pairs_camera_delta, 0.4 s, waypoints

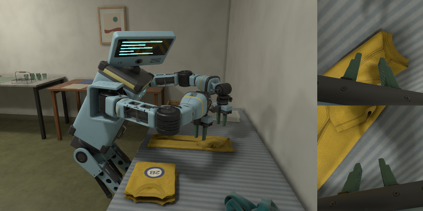R 217 163 1180, 1 96 29, 71 20 -67, 36. L 374 106 1352, 2 96 29, 50 24 -83, 36. Base. Camera 1388, -1 -96 -29

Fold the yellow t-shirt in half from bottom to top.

R: position x=+88 y=+15 z=+20 rotation rx=-0.3 ry=-18.6 rz=-5.7 | L: position x=+19 y=+21 z=+8 rotation rx=-0.3 ry=-26.8 rz=-7.9 | base forward=+0 left=+0 turn_left=+0.0
